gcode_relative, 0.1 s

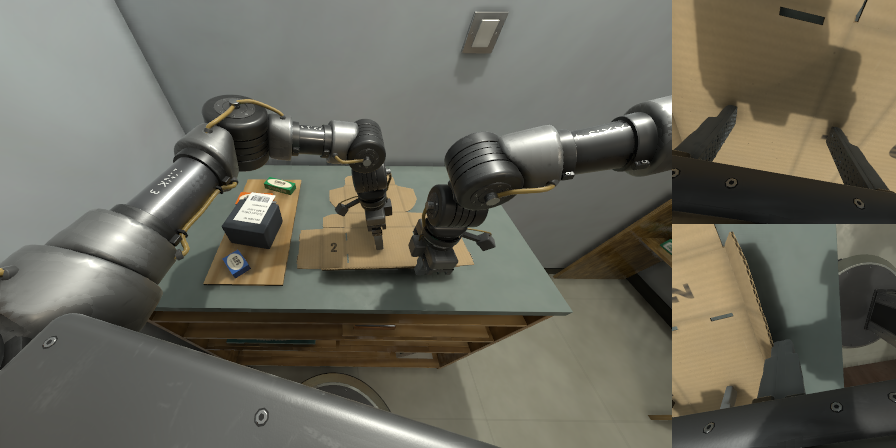R 430 -110 60, -1 -1 -100, -96 -26 1, 0. L 557 2 17, 6 -22 -97, 97 24 0, 95. Base. Head 14 49. Camera 122 19 532, 64 16 -76, 25 -97 0

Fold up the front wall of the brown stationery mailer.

T1 G91 G1 X7.7 Y1.2 Z-0.1
T2 G91 G1 X0.0 Y0.0 Z0.0 A0.0 B0.0 C0.0 S96.0
